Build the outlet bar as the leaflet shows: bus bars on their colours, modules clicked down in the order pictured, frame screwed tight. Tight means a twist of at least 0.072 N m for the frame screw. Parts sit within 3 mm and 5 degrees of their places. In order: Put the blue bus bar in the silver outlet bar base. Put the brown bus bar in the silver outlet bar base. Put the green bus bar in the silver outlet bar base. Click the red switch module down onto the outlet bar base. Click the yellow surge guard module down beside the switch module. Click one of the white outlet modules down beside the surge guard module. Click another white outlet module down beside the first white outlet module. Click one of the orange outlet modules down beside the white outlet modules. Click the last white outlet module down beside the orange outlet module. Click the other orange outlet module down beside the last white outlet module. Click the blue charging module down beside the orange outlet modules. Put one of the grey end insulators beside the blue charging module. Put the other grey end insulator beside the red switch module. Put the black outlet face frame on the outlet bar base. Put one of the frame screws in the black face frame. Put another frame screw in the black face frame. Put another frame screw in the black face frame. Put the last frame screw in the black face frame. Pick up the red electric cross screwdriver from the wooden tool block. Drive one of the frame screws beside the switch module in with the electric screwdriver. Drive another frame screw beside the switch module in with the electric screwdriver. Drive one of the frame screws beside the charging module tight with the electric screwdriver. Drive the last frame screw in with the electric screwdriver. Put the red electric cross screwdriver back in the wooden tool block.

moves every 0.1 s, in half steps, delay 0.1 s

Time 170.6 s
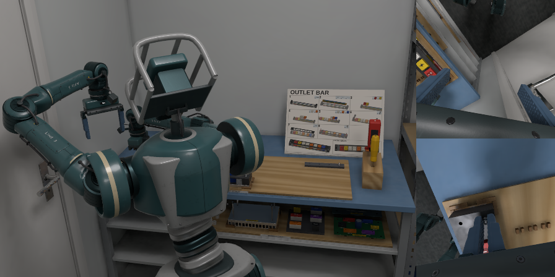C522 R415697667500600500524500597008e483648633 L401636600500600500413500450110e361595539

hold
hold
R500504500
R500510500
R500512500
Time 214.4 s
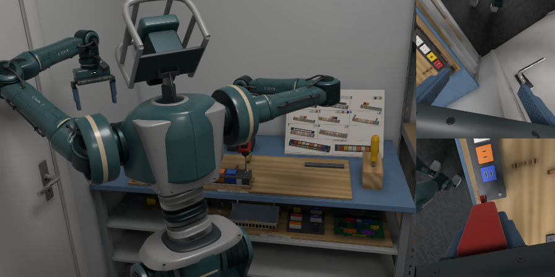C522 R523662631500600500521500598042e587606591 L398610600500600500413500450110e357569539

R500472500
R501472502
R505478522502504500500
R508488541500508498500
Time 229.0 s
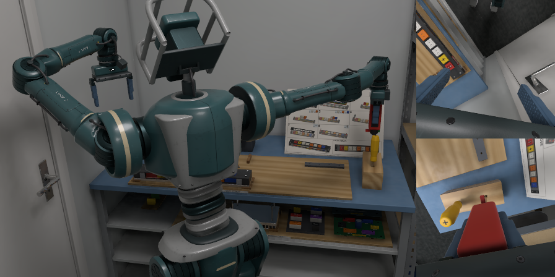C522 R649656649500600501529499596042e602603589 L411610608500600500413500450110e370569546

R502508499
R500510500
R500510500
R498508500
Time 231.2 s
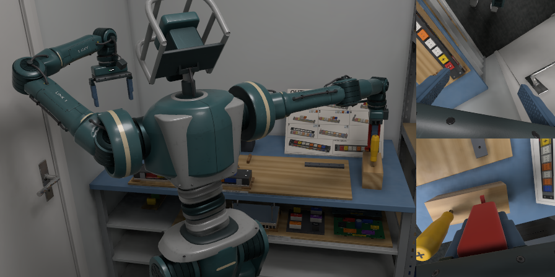C522 R650675649501600501529498596042e603607590 L410610608500600500413500450110e370569546

hold
hold
hold
R500500500500500500516
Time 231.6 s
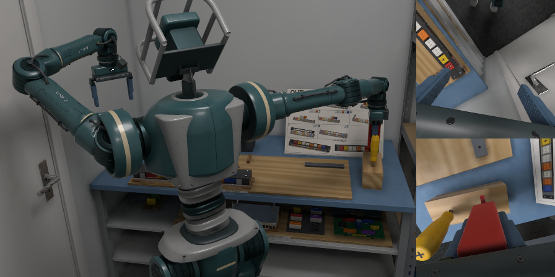C522 R650675649501600501529498596042e603607590 L410610608500600500413500450110e370569546

hold
hold
hold
R500488500
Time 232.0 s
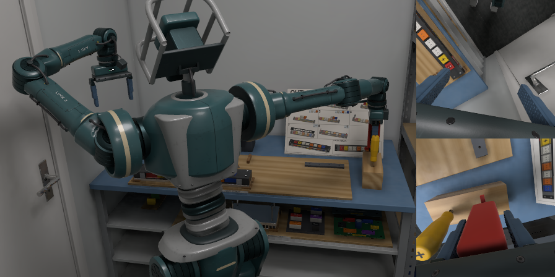C522 R650675649501600501529498596058e603607590 L410610608500600500413500450110e370569546

R498454500498500501500
R499420498
R500400498
R487400501500500500527
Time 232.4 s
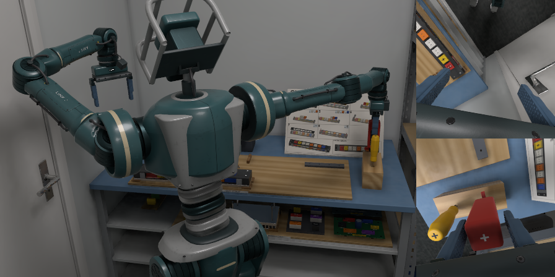C522 R650660649500600500529499596058e602603589 L410610608500600500413500450110e370569546

R458416504
R426438508e505478458
R405466509
R401486510
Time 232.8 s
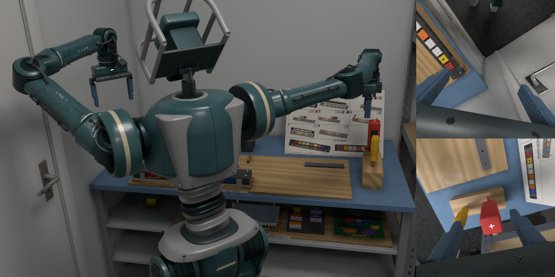C522 R636647650501600501529499596085e603598582 L410610607500600500413500450110e370569546

R409494508
R428496507
R462498503
hold
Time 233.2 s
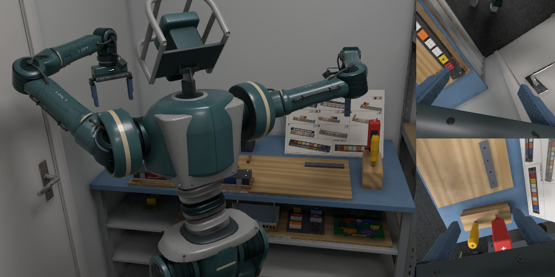C522 R622646652501600501529499596085e603596578 L410610607500600500413500450110e370569546

R500502500
hold
hold
hold
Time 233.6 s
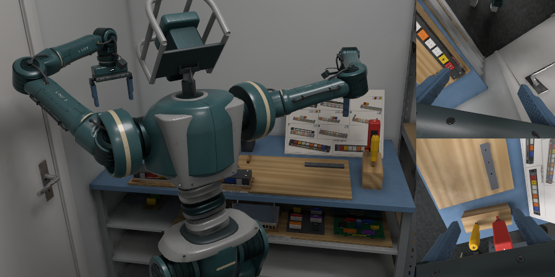C522 R622646652500600500529499596085e603596578 L410610608500600500413500450110e370569546

hold
hold
hold
hold
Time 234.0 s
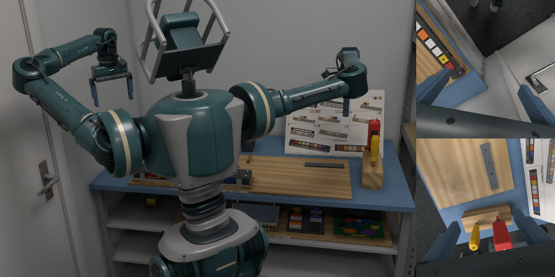C522 R622646652500600500529500596085e603596578 L410610608500600500413500450110e370569546

hold
hold
hold
hold
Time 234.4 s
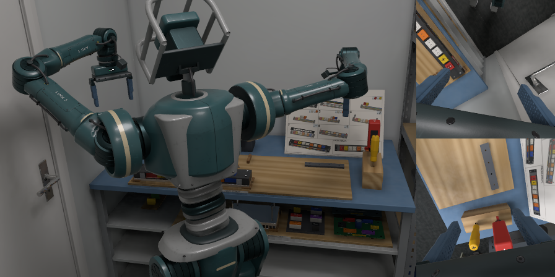C522 R622646652500600500529500596085e603596578 L410610608500600500413500450110e370569546

done
